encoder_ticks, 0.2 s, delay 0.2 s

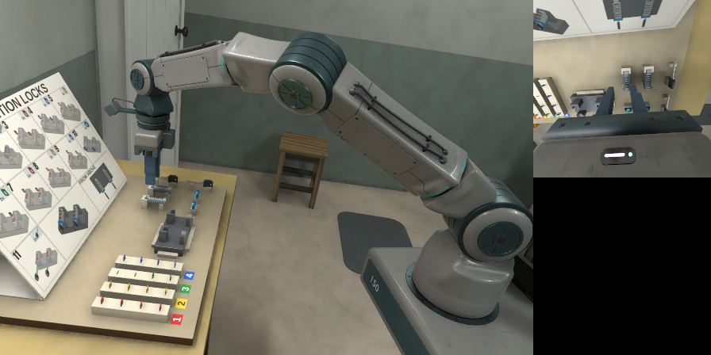R joints 16 57 -35 62 31 70 -37, 612 -353 935, -1 1 -100, -21 -98 -1, 28. Torso joints 519. Base. Camera 572 464 1390, -23 -85 -47, -97 19 14
2231,2693,1650,2759,2402,2846,1625,28,519,0,0,2048

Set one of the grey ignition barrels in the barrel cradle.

2232,2701,1654,2753,2405,2840,1627,28,519,0,0,2048
